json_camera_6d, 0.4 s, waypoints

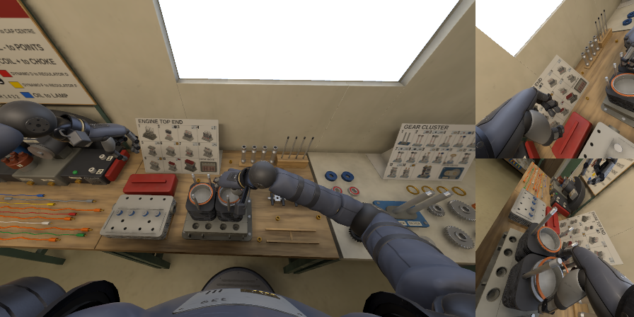R -29 131 601, 3 58 82, -90 -34 27, 88, tips 15 -5 125, 24 98 125, 6 97 125, -10 41 62, -22 40 56. L -359 -17 524, 0 65 76, -44 68 -58, 24, tips 15 -27 124, 24 -67 125, 6 -67 125, -10 -40 66, -22 -39 59. Base. Head 2 49. Camera 739, 0 -65 -76
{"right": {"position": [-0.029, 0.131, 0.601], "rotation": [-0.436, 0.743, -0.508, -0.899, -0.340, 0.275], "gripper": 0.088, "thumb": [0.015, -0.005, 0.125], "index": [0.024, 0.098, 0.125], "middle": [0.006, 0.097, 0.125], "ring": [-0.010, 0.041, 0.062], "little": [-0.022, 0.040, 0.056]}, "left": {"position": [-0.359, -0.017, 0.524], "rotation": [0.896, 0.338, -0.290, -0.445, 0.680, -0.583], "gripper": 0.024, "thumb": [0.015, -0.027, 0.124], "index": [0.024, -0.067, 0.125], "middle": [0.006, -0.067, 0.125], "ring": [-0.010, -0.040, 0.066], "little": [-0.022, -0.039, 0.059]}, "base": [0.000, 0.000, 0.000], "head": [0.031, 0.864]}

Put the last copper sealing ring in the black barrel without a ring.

{"right": {"position": [-0.029, 0.140, 0.610], "rotation": [-0.434, 0.759, -0.486, -0.899, -0.332, 0.285], "gripper": 0.074, "thumb": [0.016, 0.000, 0.125], "index": [0.023, 0.095, 0.125], "middle": [0.006, 0.097, 0.125], "ring": [-0.010, 0.041, 0.062], "little": [-0.021, 0.040, 0.056]}, "left": {"position": [-0.359, -0.017, 0.523], "rotation": [0.896, 0.338, -0.290, -0.445, 0.680, -0.583], "gripper": 0.025, "thumb": [0.015, -0.027, 0.124], "index": [0.024, -0.067, 0.125], "middle": [0.006, -0.066, 0.125], "ring": [-0.010, -0.041, 0.066], "little": [-0.021, -0.039, 0.059]}, "base": [0.000, 0.000, 0.000], "head": [0.031, 0.864]}
